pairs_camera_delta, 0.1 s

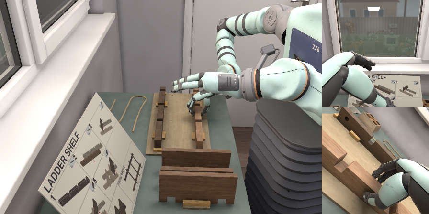R 151 25 1338, -7 87 49, -100 -9 2, 23, tips 14 24 103, 21 59 104, 4 60 104. L 76 -41 725, -43 16 89, 90 9 42, 81, tips 13 10 103, 18 -89 104, 3 -89 105. Base. Camera 764, -1 -85 -53

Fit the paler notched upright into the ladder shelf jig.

R: position x=-4 y=-10 z=-10 rotation rx=+0.0 ry=+1.2 rz=-3.5 grip=+3 thumb thumb_x=+0 thumb_y=-2 thumb_z=+0 index index_x=+0 index_y=+1 index_z=+0 middle middle_x=+0 middle_y=+1 middle_z=+0 | L: position x=+0 y=+0 z=+0 | base forward=+0 left=+0 turn_left=+0.0
